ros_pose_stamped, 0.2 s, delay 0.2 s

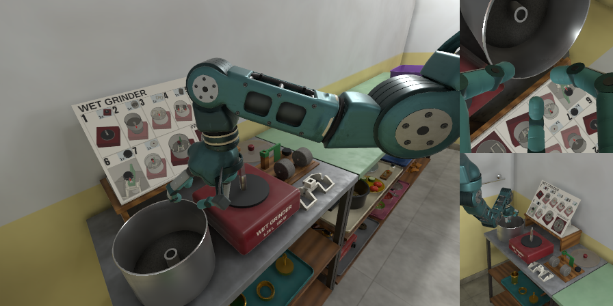R 362 506 223, 33 55 -77, 42 65 64, 41, tips 0 -35 151, 23 13 149, -22 13 149. Base. Camera -19 478 514, 86 -16 -49, -25 -96 -12
pose: {position: {x: 0.3622, y: 0.5060, z: 0.2233}, orientation: {x: 0.262, y: 0.903, z: 0.328, w: 0.087}}
gripper: {position: 0.0414}
thumb: {thumb_x: 0.0000, thumb_y: -0.0351, thumb_z: 0.1508}
index: {index_x: 0.0226, index_y: 0.0130, index_z: 0.1491}
middle: {middle_x: -0.0223, middle_y: 0.0129, middle_z: 0.1491}
base: {forward: 0.0000, left: 0.0000, turn_left: 0.000}

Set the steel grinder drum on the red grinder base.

pose: {position: {x: 0.3487, y: 0.5068, z: 0.2159}, orientation: {x: -0.002, y: 0.933, z: 0.306, w: 0.191}}
gripper: {position: 0.0597}
thumb: {thumb_x: 0.0000, thumb_y: -0.0381, thumb_z: 0.1518}
index: {index_x: 0.0336, index_y: 0.0191, index_z: 0.1521}
middle: {middle_x: -0.0333, middle_y: 0.0189, middle_z: 0.1521}
